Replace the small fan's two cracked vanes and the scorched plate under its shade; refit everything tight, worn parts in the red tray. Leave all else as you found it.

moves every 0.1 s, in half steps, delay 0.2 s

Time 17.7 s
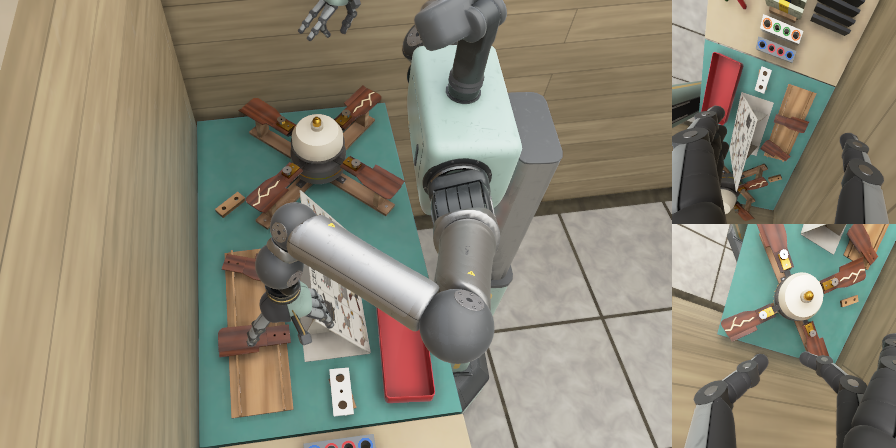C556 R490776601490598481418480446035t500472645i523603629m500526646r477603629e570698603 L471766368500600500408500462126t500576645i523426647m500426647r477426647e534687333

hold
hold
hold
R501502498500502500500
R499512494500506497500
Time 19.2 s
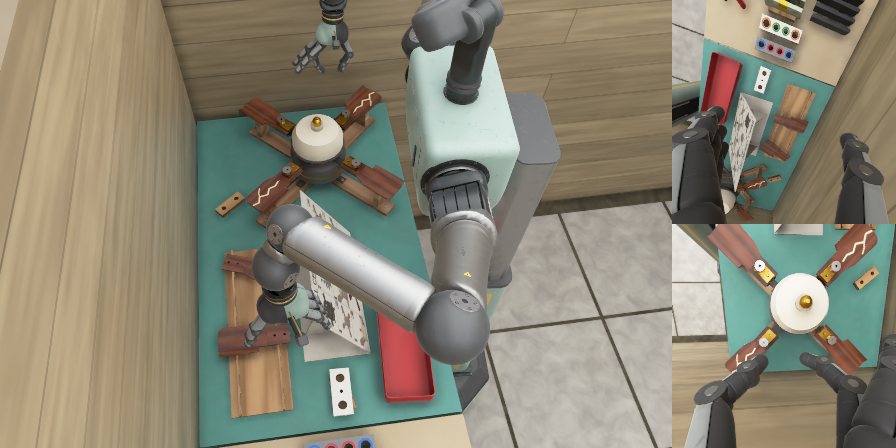C556 R487801587497598480401494485035t500472645i523603629m500526646r477603629e561719610 L470766367500600500408500462126t500576645i523426647m500426647r477426647e534687332

R479540443514532495500e433534504
R479528450514530498500e435522498
R482520460514526501500
R483514468515522503500
R485508477514518505500
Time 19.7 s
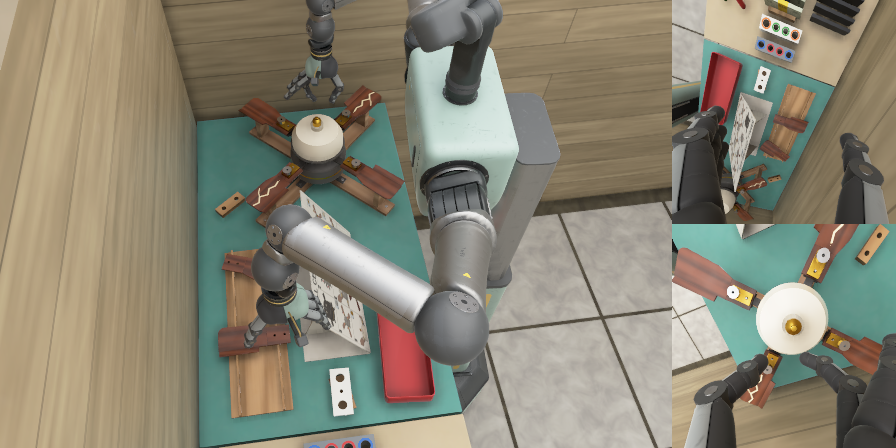C556 R480815570500600491402502519035t500472645i523603629m500526646r477603629e540730611 L470766367500600500408500462126t500576645i523426647m500426647r477426647e534688332

R489504485511514505500
R494500488508510503500e475498497
Re484496498
hold
hold
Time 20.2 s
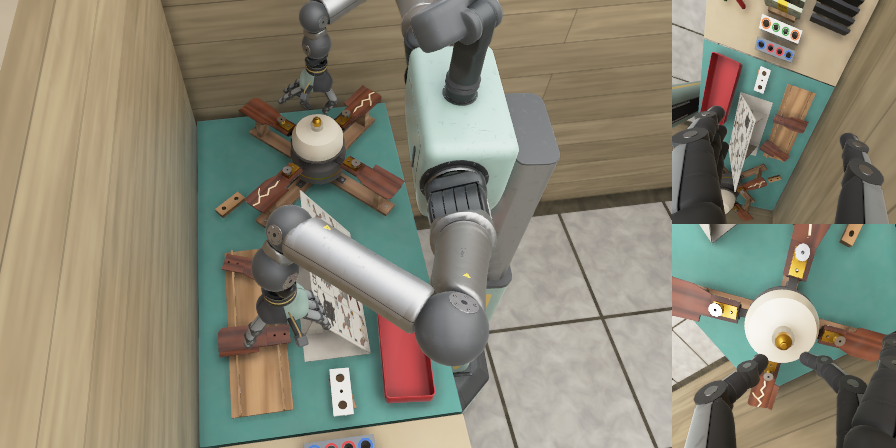C556 R477817565496600501405496532035t500472645i523603629m500526646r477603629e533731610 L470766367500600500408500462126t500576645i523426647m500426647r477426647e534687332

hold
hold
hold
R500500500
R498500499
hold
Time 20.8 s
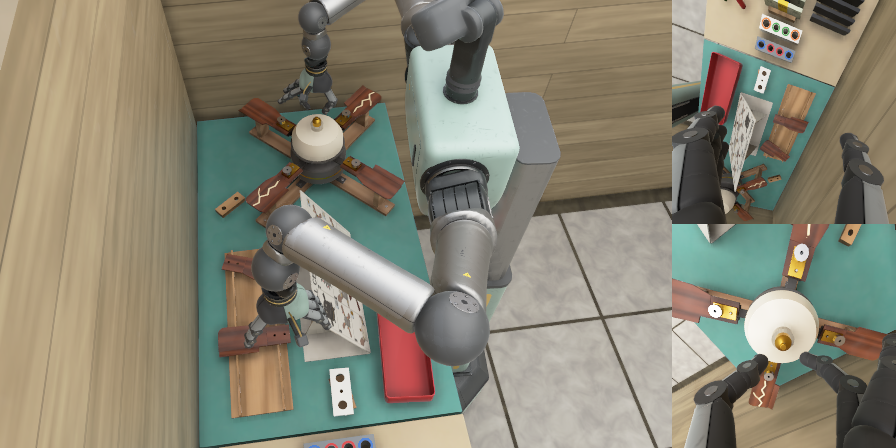C556 R476817565496600501405496532035t500472645i523603629m500526646r477603629e532731610 L470766367500600500408500462126t500576645i523426647m500426647r477426647e534687332

hold
R503514502500516503500
R505530504500530503500
R506536505500526500500
R503536502500516500500
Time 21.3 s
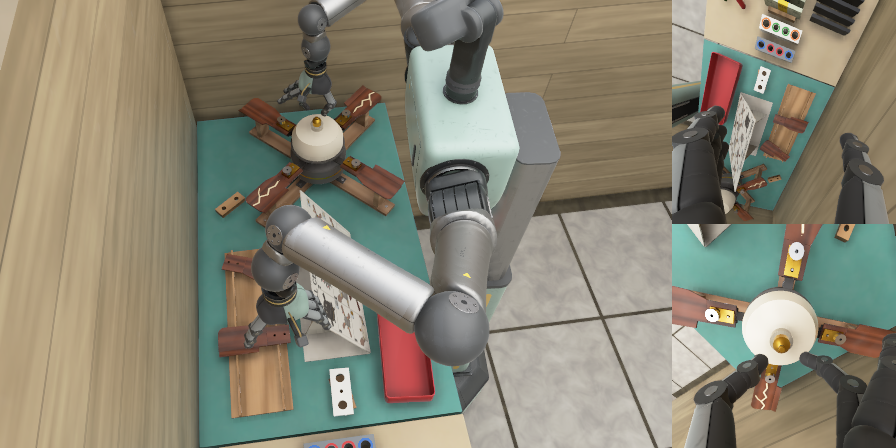C556 R476821566496600502410495542035t500472645i523603629m500526646r477603629e532731610 L470766367500600500408500462126t500576645i523426647m500426647r477426647e534687332

R503534500
R503532500t500502500m500499500
R501524498499500502500t500505500m500495500
R503518500t500509500m500492500
Rt500505500m500494500
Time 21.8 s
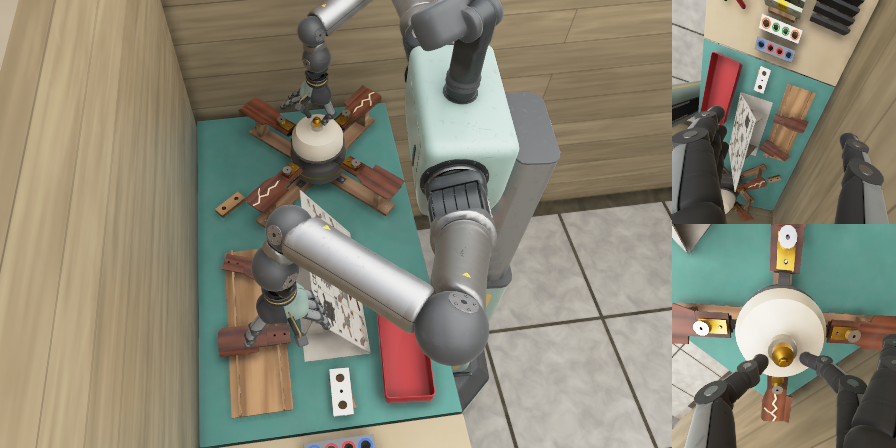C556 R476830566496600502413495549033t500474645i523603629m500524646r477603629e530733610 L470766367500600500408500462126t500576645i523426647m500426647r477426647e534687332

Rt500505500m500496500
Rt500506498i500499501m500492497r500499501
Rt500517493i500495505m500474489r500495505
Rt500527486i500494505m500461477r500494505
Rt500529485i500494505m500459475r500494505
R503498500500498500500i500494505r500494505
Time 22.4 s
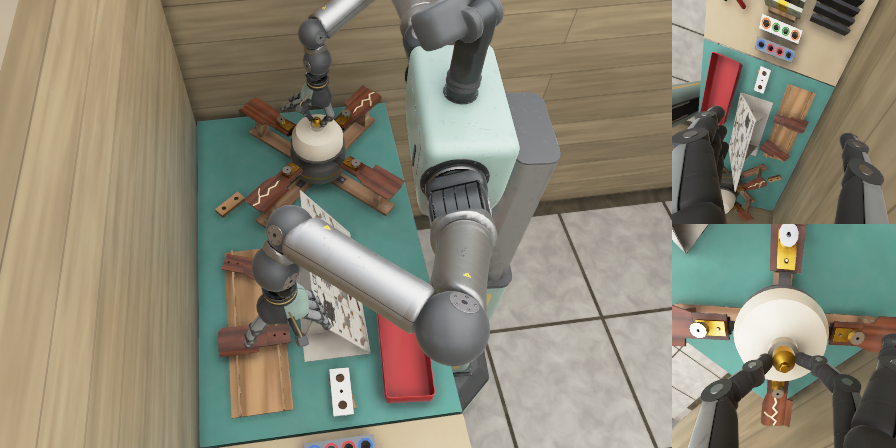C556 R476831566496600502413495549022t500479645i523602630m500519646r477602630e530733610 L470766367500600500408500462126t500576645i523426647m500426647r477426647e534687332

R501498498500484500500i500494505r500494505
R500496500502468501500t500528486i500493505m500459475r500493505
R500496500502462501500t500528486
R500496500500456500500
R500496500500428500500i500496502m500458475r500496502
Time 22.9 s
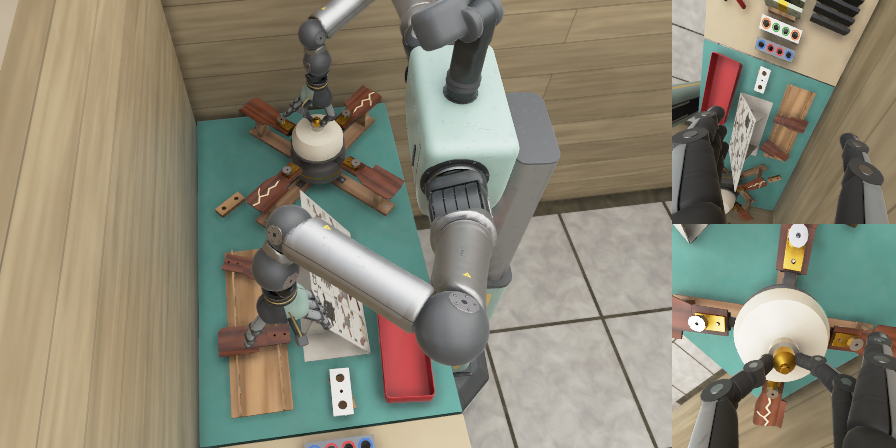C556 R476831566496600502406495535020t500480644i523591639m500518646r477591639e530733610 L470766367500600500408500462126t500576645i523426647m500426647r477426647e534687332

R500496500500400500500
R500496500500386500500i500496503r500496503
R500496500500382500500i500495503m500459475r500495503
R501496498500382500500i500497502r500497502
R501496498500382500500i500501499r500501499
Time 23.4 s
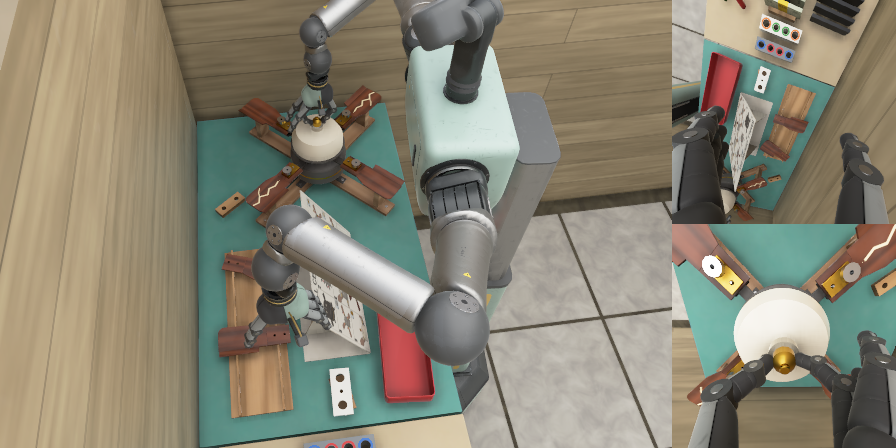C556 R477831566496600498410496456020t500480644i523586642m500518646r477586642e532733610 L470766367500600500408500462126t500576645i523426647m500426647r477426647e534687332

R500496497500382500500i500501499r500501499 L501500498
R500496497500384500500
R500496497498386499500i500498501r500498501
R500496497498382499500
R500496497500382500500i500497501r500497501
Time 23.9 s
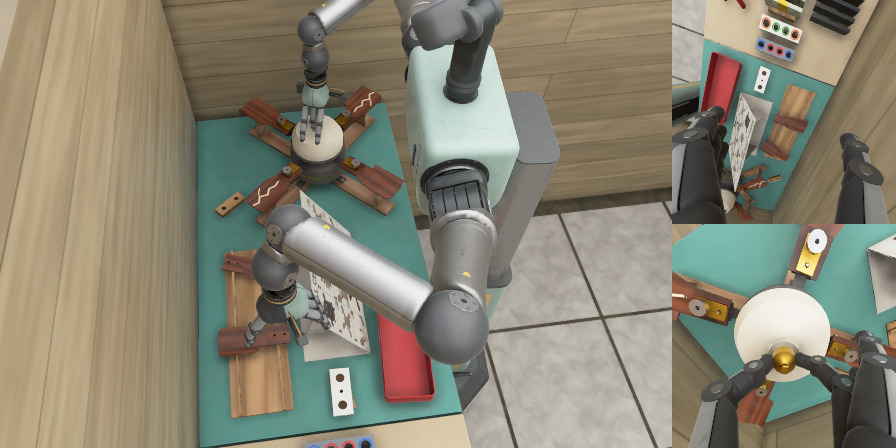C556 R477831566499600496497496400020t500480644i523584643m500518646r477584643e531733610 L470766368500600500408500462126t500576645i523426647m500426647r477426647e534687332

R501496496500382500500e480500498
R501494496500382500500
R501494496500384500500i500497501r500497501
R502496497501384498500
R502494497501384498500
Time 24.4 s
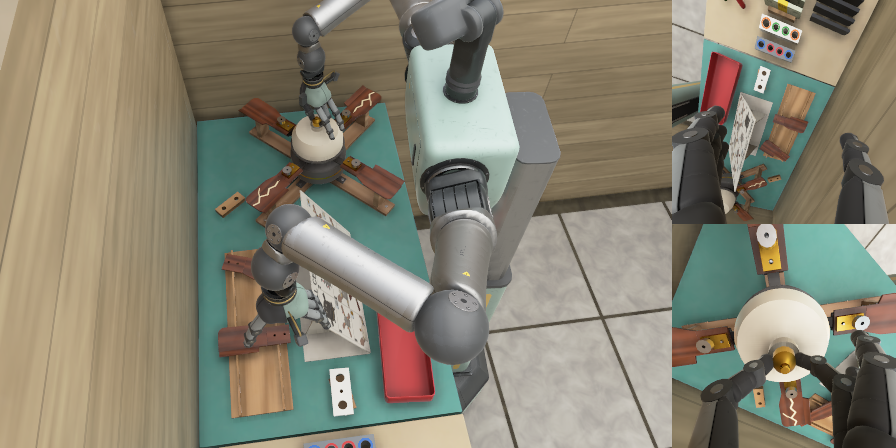C556 R476831566503600498587496452020t500481644i523580644m500518646r477580644e527734609 L470766368500600500408500462126t500576645i523426647m500426647r477426647e534687332

R502494497500384500500
R502494497500384500500
R504494498500384500500e491494499
R504494498500382500500
R504494498500384500500
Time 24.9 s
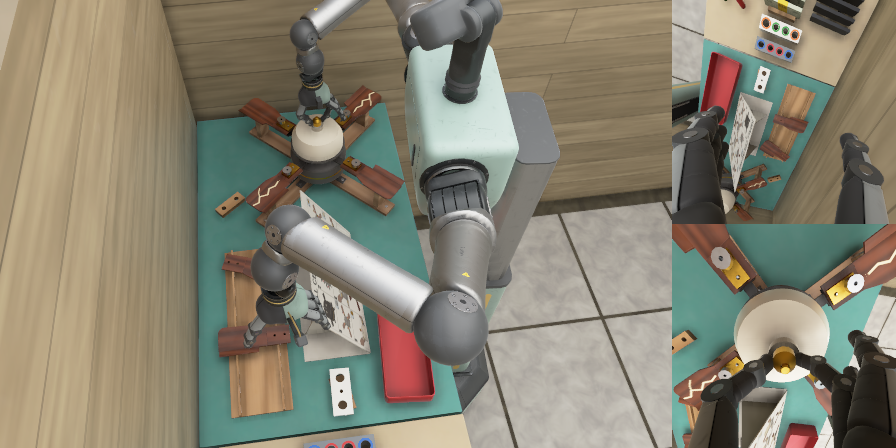C556 R476831566503600502589496545020t500481644i523578645m500518646r477578645e526735609 L470766367500600500408500462126t500576645i523426647m500426647r477426647e534687332

R504494498501384498500
R503494500501384498500
R503494500500388500500t500521491m500468484
R503494500500416500500t500507498m500488496
R503496500502446501500t500499500m500499500
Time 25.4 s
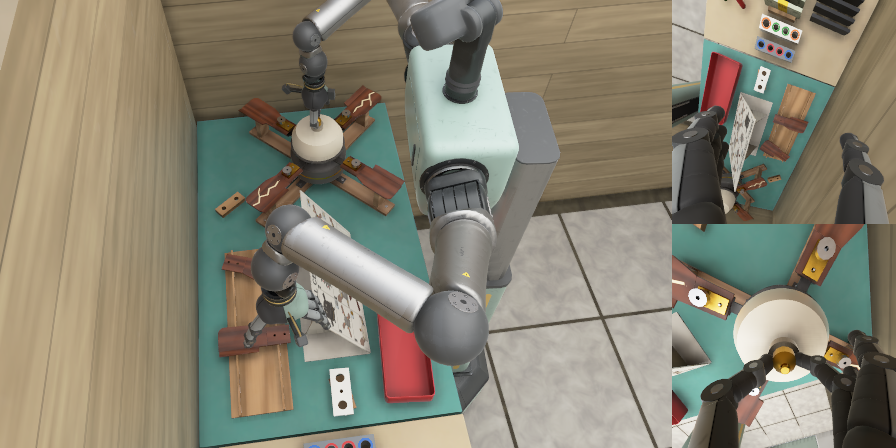C556 R476831566499600504491496600020t500481644i523578645m500518646r477578645e527734609 L470766367500600500408500462126t500576645i523426647m500426647r477426647e534687332

R503496500502474501500m500500499
R503496500500492500500m500500499
Rt500500499m500500499
Rt500498500m500501500
R502498501500508500500m500501500
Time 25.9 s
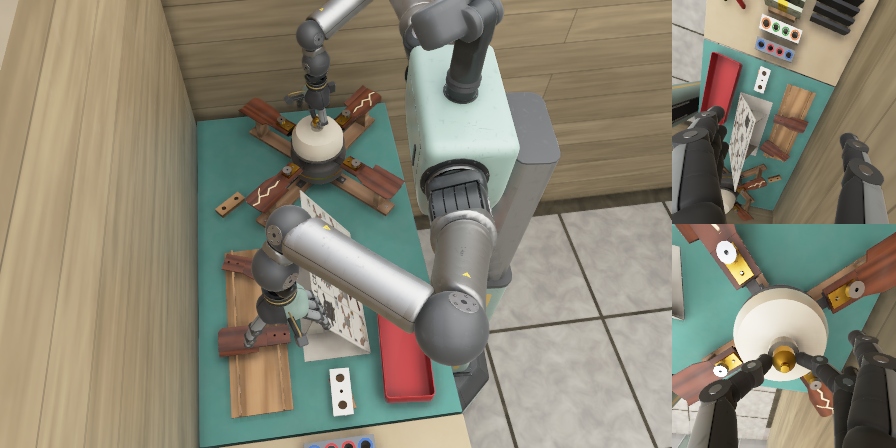C556 R476831566497600504458495591025t500478644i523578645m500521646r477578645e528733609 L470766367500600500408500462126t500576645i523426647m500426647r477426647e534687332

R500498500500548500500t500498500
R501498498500590500500
R503500500500610500500i500502499m500501500r500502499
R504500501502614501500i500511494r500511494
R503498500500616503500i500514492m500501500r500514492
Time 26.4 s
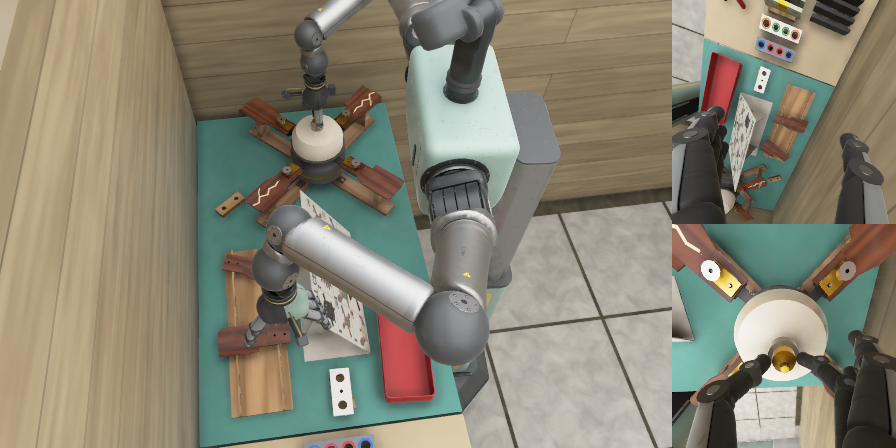C556 R476831566500600504501496600029t500476644i523578645m500522646r477578645e526734609 L470766367500600500408500462126t500576645i523426647m500426647r477426647e534687332

R503498500499614502500t500499500i500514492m500501500r500514492e491496499
R503500500500616500500i500511493m500501500r500511493
R500498500500616500500i500509493r500509493
R503500500500614500500i500508494r500508494
R503498500500614503500
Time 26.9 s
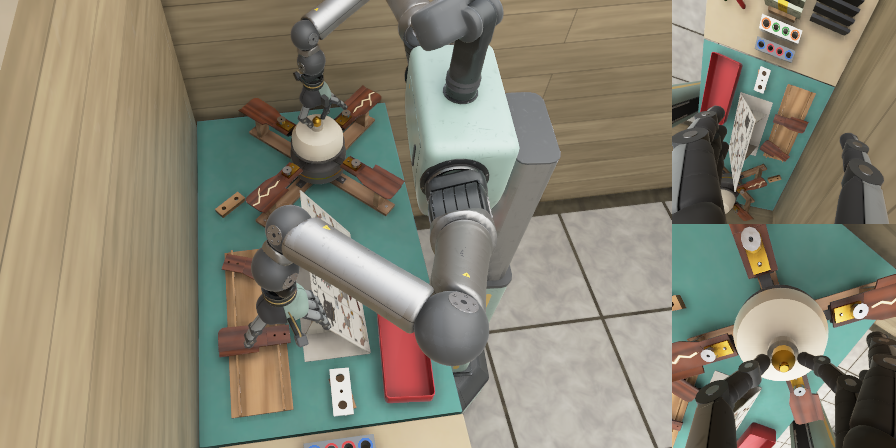C556 R476831566504600502588496547031t500475644i523595635m500523646r477596635e525734609 L470766367500600500408500462126t500576645i523426647m500426647r477426647e534687332

R503498500500614503500
R503498500500616500500i500501499r500501499
R503498500500614500500
R501498498500614500500
R503500500499614502500
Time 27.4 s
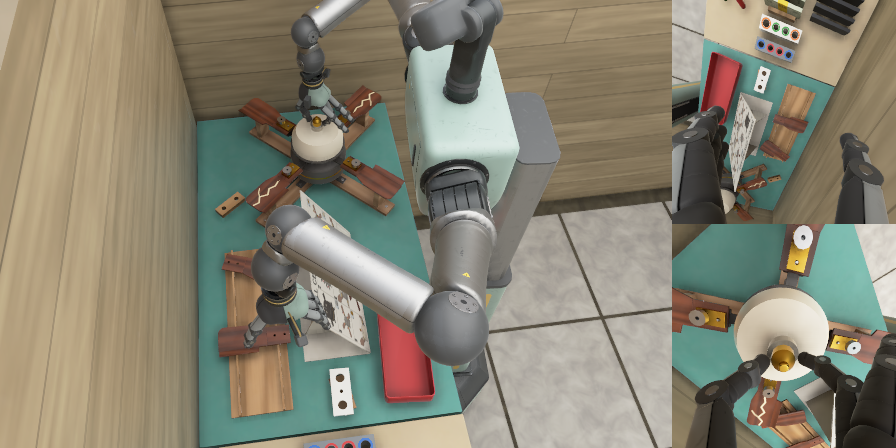C556 R476831566504600498583496445031t500475644i523602630m500524646r477602630e528734609 L470766367500600500408500462126t500576645i523426647m500426647r477426647e534687332

R503500500499616502500i500502498r500502498
R503498500500614500500
R501498498500614500500
R503500500502614501500
R503498500502616501500
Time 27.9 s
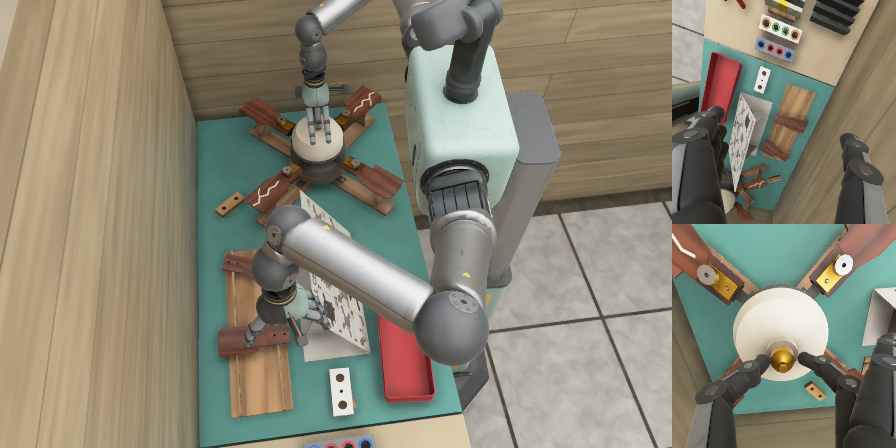C556 R476831566500600495493495400031t500475644i523601631m500524646r477601631e531733610 L470766367500600500408500462126t500576645i523426647m500426647r477426647e534687332

R501498498499614502500
R503498500499614502500
R502498501499614502500
R502498501500614500500
R503500500500616500500
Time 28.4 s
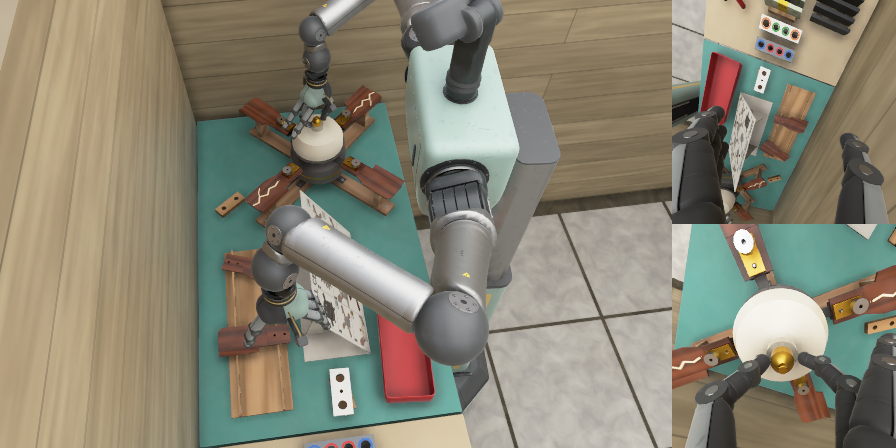C556 R476831566496600498414495450031t500474644i523601631m500524646r477601631e532733610 L470766367500600500408500462126t500576645i523426647m500426647r477426647e534687332

R501498498502610501500t500501500i500502498m500499500r500502498e485498497 Le499498502
R501498498502584501500t500504500m500496500
R500498500500556503500
R504500501500528500500t500499500i500502498m500496500r500502498
R503498500500508500500m500496500
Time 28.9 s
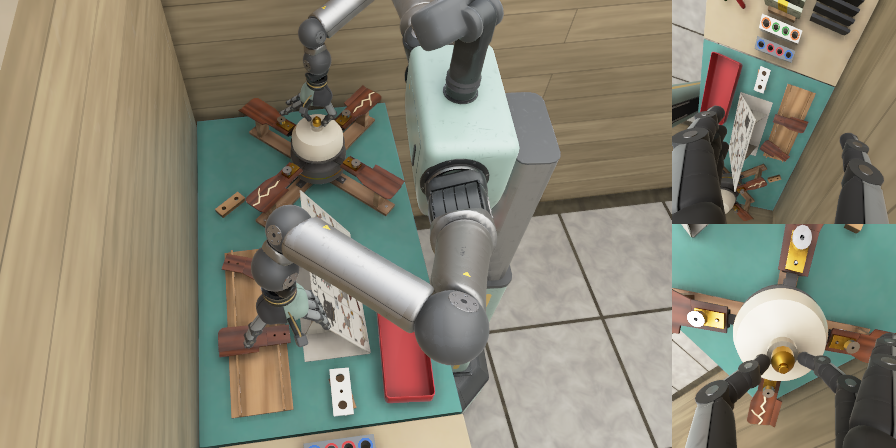C556 R476831566496600502412495547028t500476644i523601631m500522646r477601631e530733610 L470766367500600500408500462126t500576645i523426647m500426647r477426647e534687332

Rt500502500m500497499
Rt500509498i500500499m500488496r500500499
Rt500515496i500497502m500480492r500497502
R503498500500486500500i500494504r500494505
R503498500500442500500t500514495i500495504m500479491r500495504
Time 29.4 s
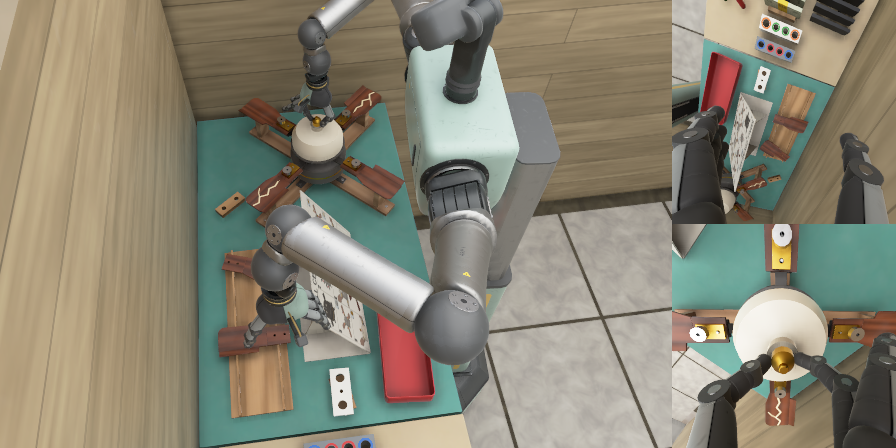C556 R476831566496600502416495553023t500477644i523598633m500518646r477598633e530733610 L470766367500600500408500462126t500576645i523426647m500426647r477426647e534687332

R503498500500404500500i500497502r500496503
R503498500500386500500t500515495i500499501m500477491
R503498500500384500500i500499501m500477490r500497502
R502498501500384500500i500498501
R502498501501386498500i500498501
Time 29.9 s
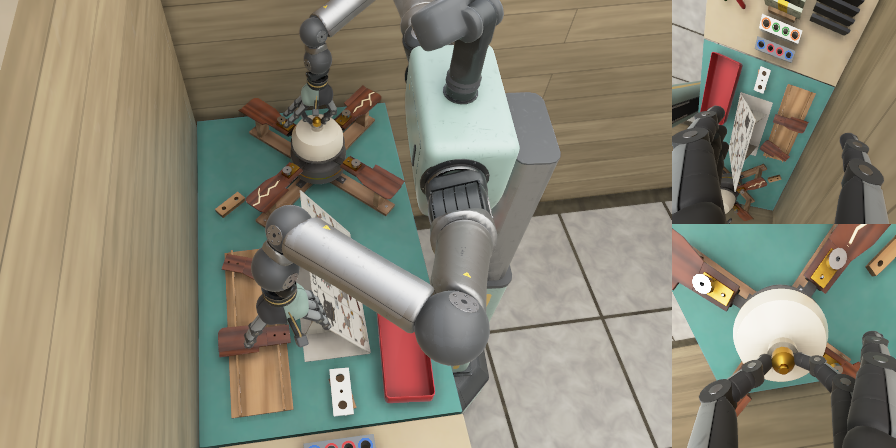C556 R476831566495600499404495474021t500478644i523590639m500518646r477590639e532733610 L470766367500600500408500462126t500576645i523426647m500426647r477426647e534687332

R500498500501386498500
R500498500500386500500r500498501
R500498500500386500500
R500498500500386500500
R500498500500384500500t500516494r500497502
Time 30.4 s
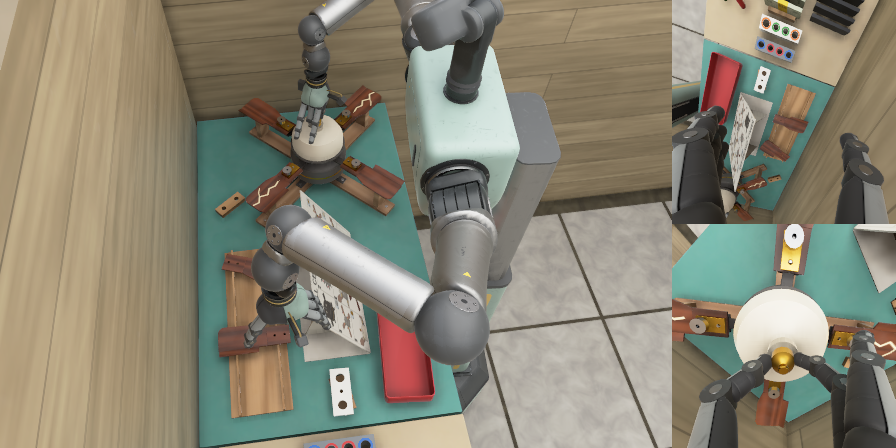C556 R477831566499600496476496403021t500478645i523584643m500518646r477587641e532733610 L470766367500600500408500462126t500576645i523426647m500426647r477426647e534687332

R500498497500384500500
R500498497501384498500
R500498497500386500500r500499500e480500498
R500498497500384500500
R500498497500382500500
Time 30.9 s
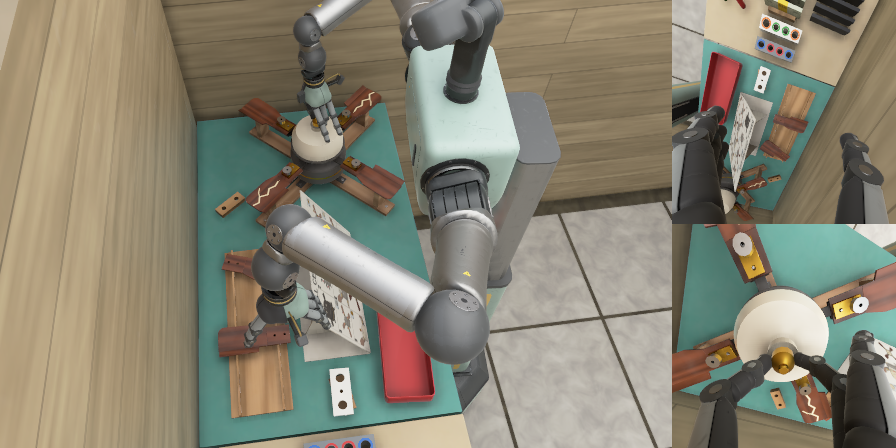C556 R477831566503600497573496432021t500478644i523584643m500518646r477584643e528734609 L470766367500600500408500462126t500576645i523426647m500426647r477426647e534687332

R501498496500382500500r500498501
R501498496500384500500r500496502
R501498496501384498500
R502498497501384498500
R504498495500384500500
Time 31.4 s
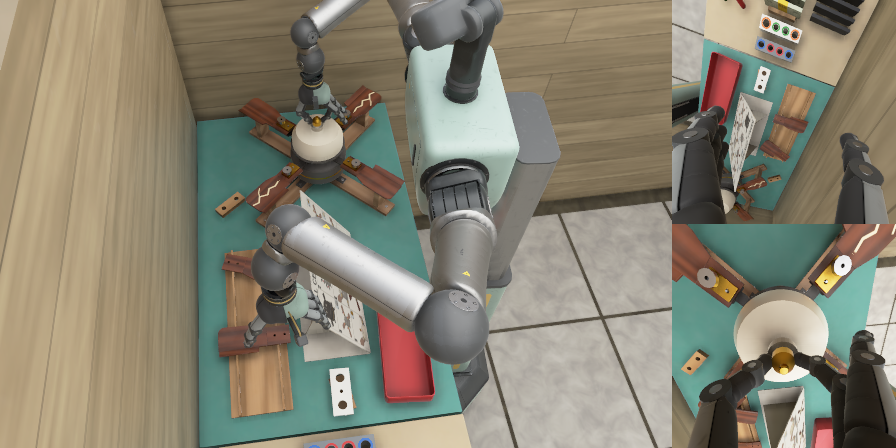C556 R476831567504600502594496532021t500479644i523584643m500518646r477581644e526734609 L470766368500600500408500462126t500576645i523426647m500426647r477426647e534687332

R504498495500382500500r500498501
R502498497501382498500e494494501
R504498498501384498500
R504498498498384499500
R504498498498394499500t500510497i500503498m500485495
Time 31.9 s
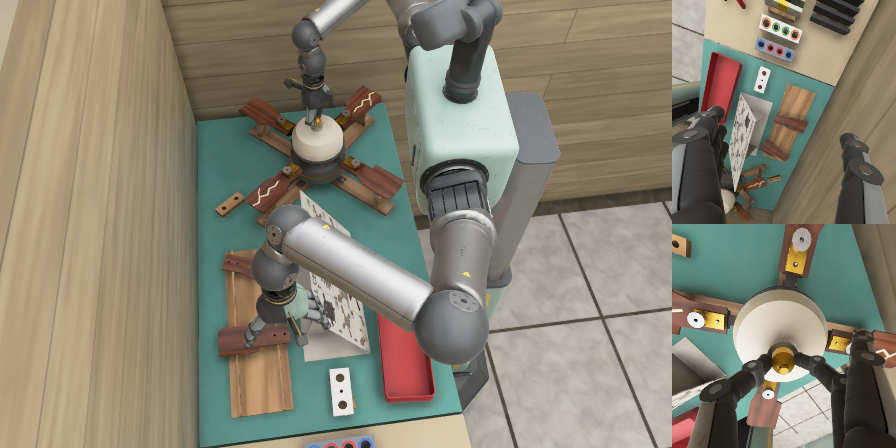C556 R476831566501600505526495596021t500479644i523584643m500518646r477579645e526734609 L470766367500600500408500462126t500576645i523426647m500426647r477426647e534687332

R506498499500422500500t500502499i500501500m500496499
R506498499500452500500t500499500m500501500
R503498500500478500500
Rt500499500
Rt500499500i500499501m500500499
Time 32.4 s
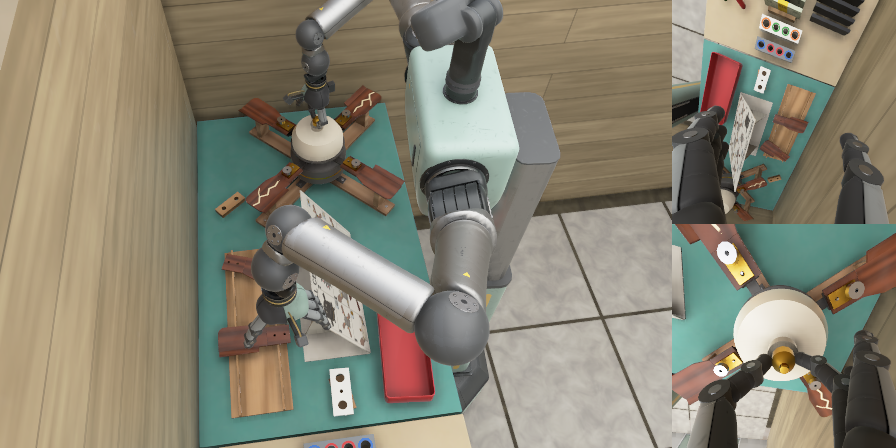C556 R476831566497600504455496589025t500477645i523584643m500520647r477579645e528733609 L470766367500600500408500462126t500576645i523426647m500426647r477426647e534687332

Rt500497500i500503498m500503500r500505498
R503498500500514500500t500497500
R503498500500556500500r500503498
R503498500502596501500t500499500i500510493m500502500r500508495
R501500498502614501500i500515490r500510493
R503500500500616500500r500512492
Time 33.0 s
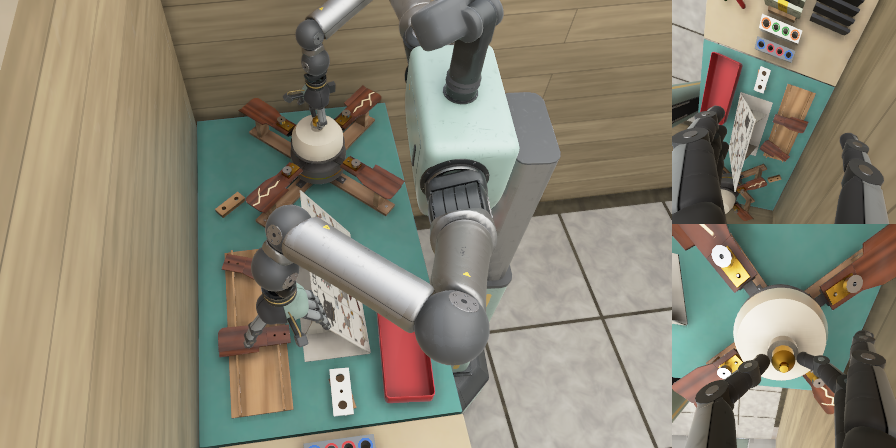C556 R476831566499600504482496598031t500474645i523584643m500523646r477583643e527734609 L470766367500600500408500462126t500576645i523426647m500426647r477426647e534687332

R503498500499616502500i500508494r500511492
R503498500502616501500i500504497r500510493
R503498500500616500500i500504497e491496499
R503500500500616500500r500503497
R500498500500616503500i500504496r500502498
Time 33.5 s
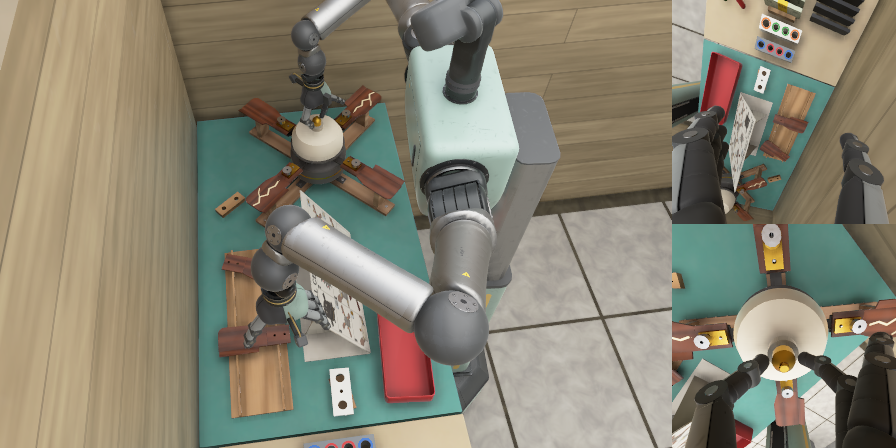C556 R477831566503600503578495563032t500474645i523596635m500524646r477601631e525734609 L470766367500600500408500462126t500576645i523426647m500426647r477426647e534687332

R503500500502616501500i500504496
R503498500500616500500r500504497
R503498500499614502500i500507494
R501498498500614503500r500502498
R503500500500616500500i500504496
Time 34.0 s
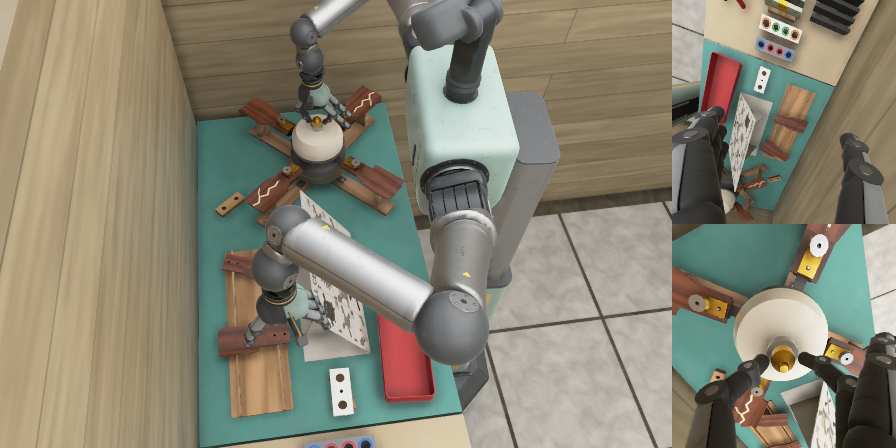C556 R476831566504600498592495461032t500474645i523598634m500524646r477602630e527734609 L470766367500600500408500462126t500576645i523426647m500426647r477426647e534687332

R503500500500614500500
R503498500500614500500i500501499
R503498500499616502500i500502498
R501498498500616503500
R503498500502616501500i500503497
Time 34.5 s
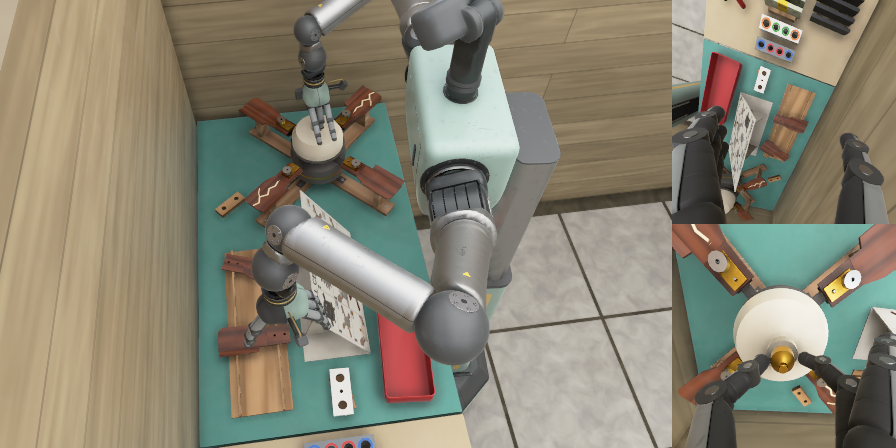C556 R476831566501600496520496402032t500474645i523600632m500524646r477603629e530733610 L470766367500600500408500462126t500576645i523426647m500426647r477426647e534687332

R502498501500616500500i500504496
R503500500499616502500i500504496
R501500498499616502500
R501498498500616500500
R503498500500616500500
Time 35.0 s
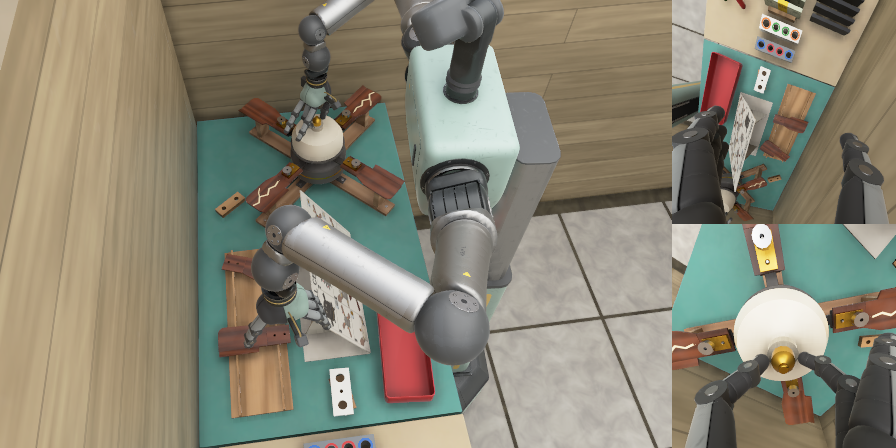C556 R476831566496600497417495445032t500474645i523600632m500524646r477603629e533733610 L470766367500600500408500462126t500576645i523426647m500426647r477426647e534687332

R502498501502614501500
R503498500502606501500t500502500i500503497m500498500
R503500500500578500500t500504500m500495500e488498499 Le499498502
R501500498499546502500t500504500
R500496500499522502500t500504500i500503497m500495500
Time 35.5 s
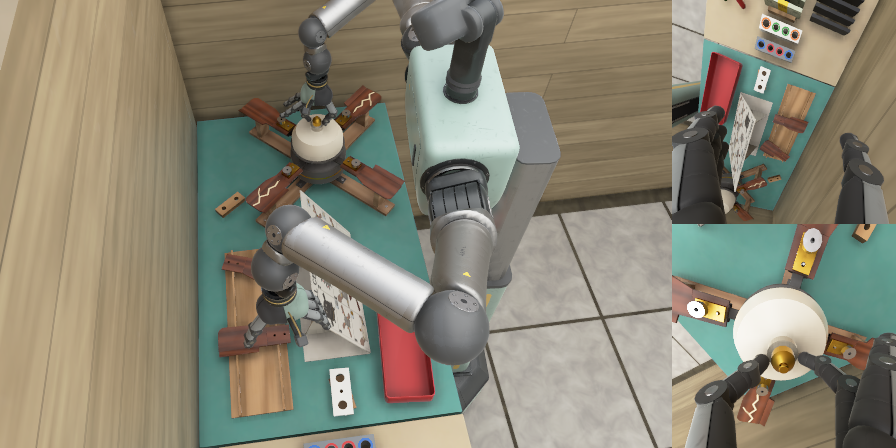C556 R476831566496600502409495542031t500475645i523600632m500523646r477603629e530733610 L470766367500600500408500462126t500576645i523426647m500426647r477426647e534687332

R504498501500506500500t500499500m500495500
Rt500503499i500503497m500495498r500499501
Rt500509497i500501499m500486494r500495504
R503500500500486500500t500515495i500498502m500478491r500494505
R504498498500442500500t500516494i500495504m500478490r500494505
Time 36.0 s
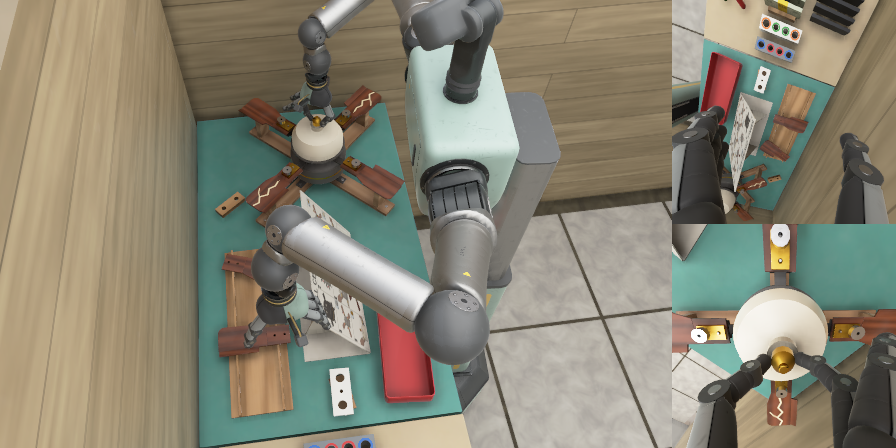C556 R476831566496600502416495555023t500477644i523598633m500518646r477602630e530733610 L470766367500600500408500462126t500576645i523426647m500426647r477426647e534687332

R502496497500404500500i500494504m500478491r500494505
R501496498500388500500t500515495i500494504r500494505
R501496498500386500500i500494504r500493505
R501496498500384500500i500493504r500493504
R501496498500382500500
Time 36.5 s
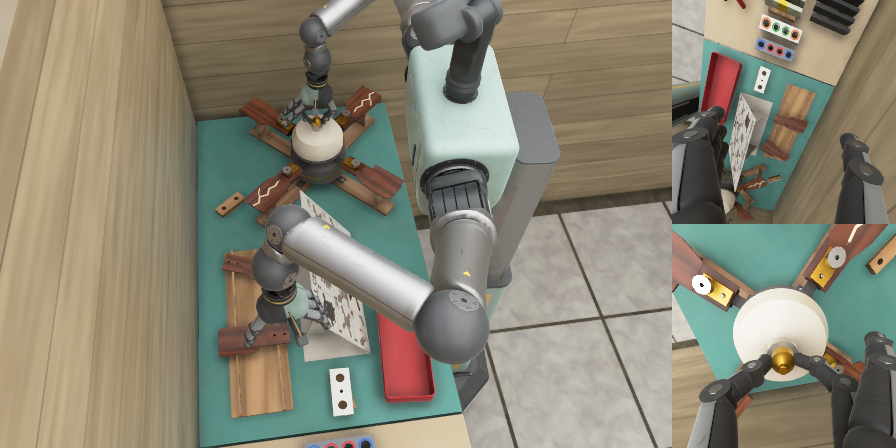C556 R476831566495600499401495488021t500479644i523591638m500517646r477594637e532733610 L470766367500600500408500462126t500576645i523426647m500426647r477426647e534687332

R501496498500384500500i500495503r500494503
R501498498501384498500i500495503r500493504
R501498498501384498500
R501496498500386500500r500494503
R501496498500386500500
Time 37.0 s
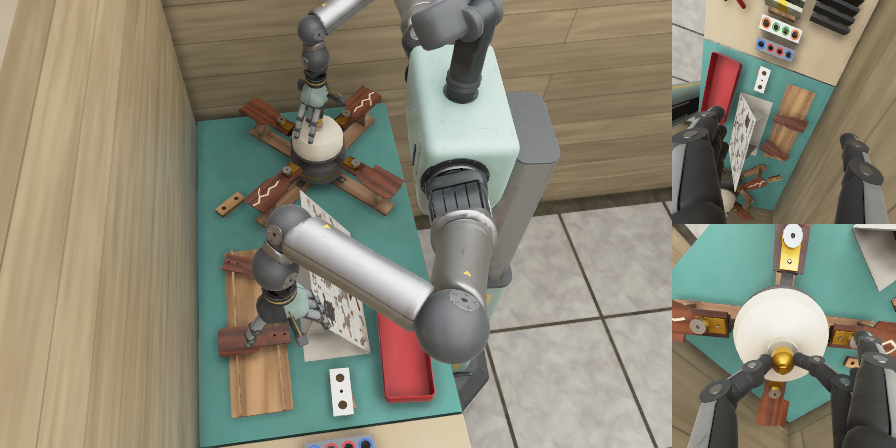C556 R476831566499600496475496403021t500479644i523582644m500517646r477582643e531733610 L470766367500600500408500462126t500576645i523426647m500426647r477426647e534687332

R501496498500384500500
R500496497500384500500e480500498
R500496497500384500500
R500496497500386500500
R500496497501384498500
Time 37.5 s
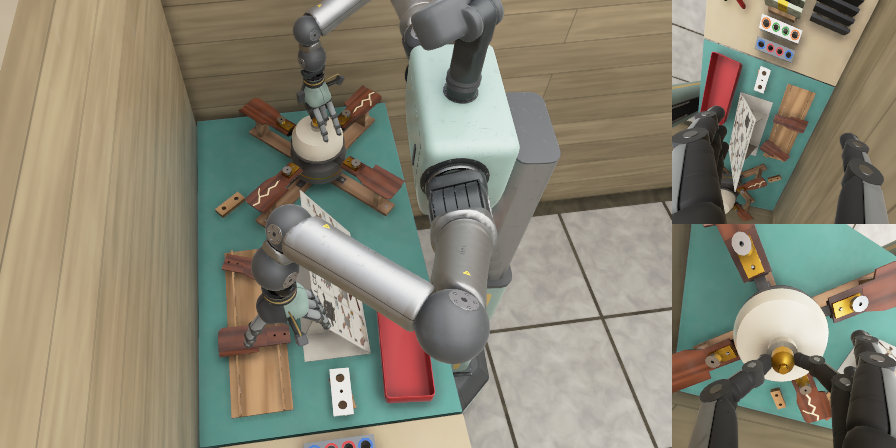C556 R477831566503600497573496432021t500479644i523581644m500517646r477579645e528733609 L470766368500600500408500462126t500576645i523426647m500426647r477426647e534687332

R500496497501386498500
R501496496500386500500
R502496497500384500500
R502496497500384500500e491498499
R502496497500384500500
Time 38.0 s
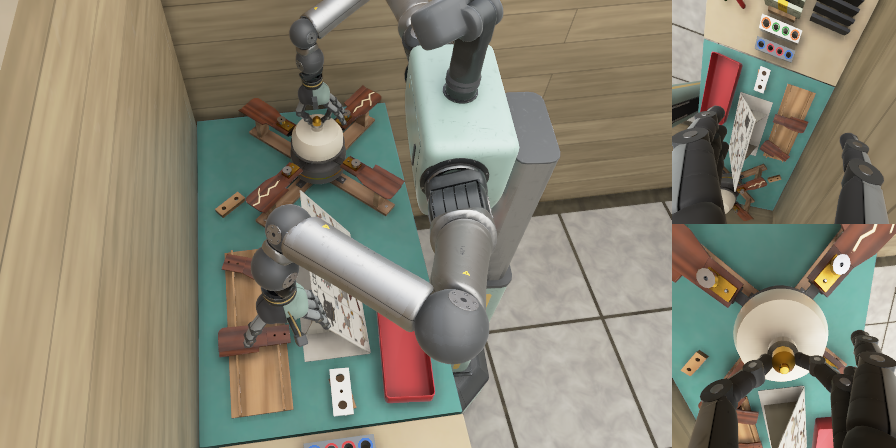C556 R476831566504600502595495532021t500479644i523581644m500518646r477579645e525735609 L470766367500600500408500462126t500576645i523426647m500426647r477426647e534687332

R502496497500384500500
R502496497500384500500m500477490r500499500
R502496497500386500500
R502496497500384500500
R502496497501394498500t500509497m500484494
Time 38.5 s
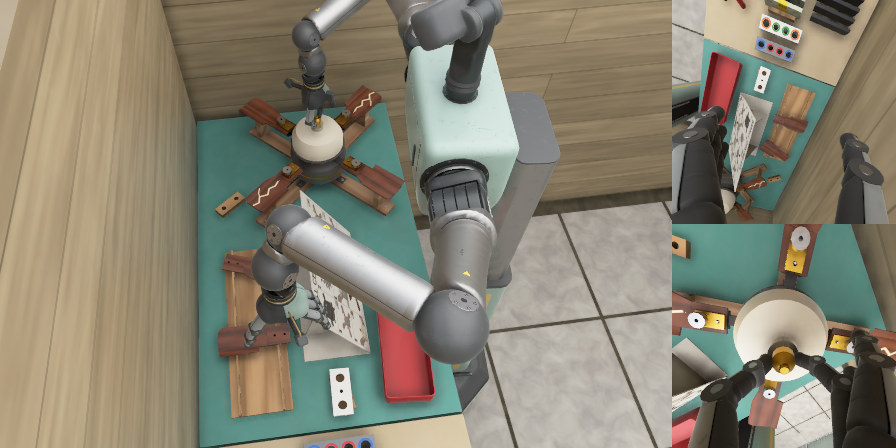C556 R476831566500600505517495598021t500479644i523581644m500518646r477578645e526734609 L470766367500600500408500462126t500576645i523426647m500426647r477426647e534687332

R503496500501422498500t500502499m500496499
R503498500500452500500t500499500m500501500
R503498500500478500500
Rt500499500
Rm500500499
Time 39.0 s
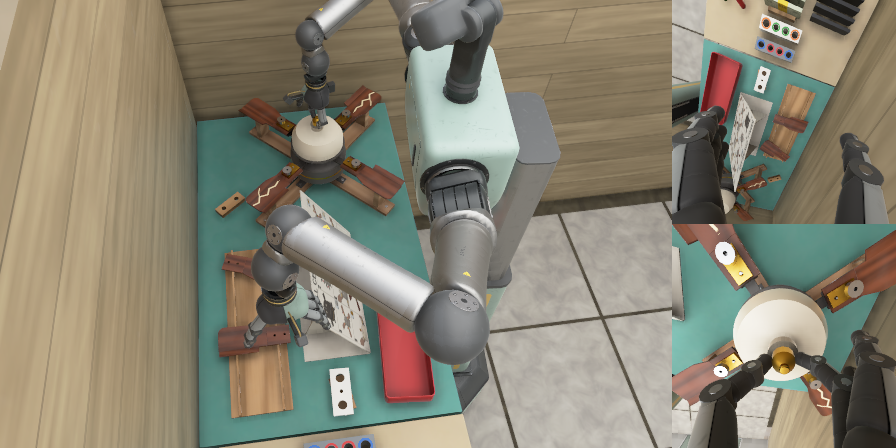C556 R476831566497600504457495590024t500478645i523581644m500520647r477578645e528734609 L470766367500600500408500462126t500576645i523426647m500426647r477426647e534687332

Rt500497500m500502500
Rt500496500m500503500
R503498500500514500500
R503498500499558502500t500499500i500509495m500502500r500510495
R501498498499596502500i500515490r500514492e485500497
R503498500500614500500i500515490m500501500r500517490
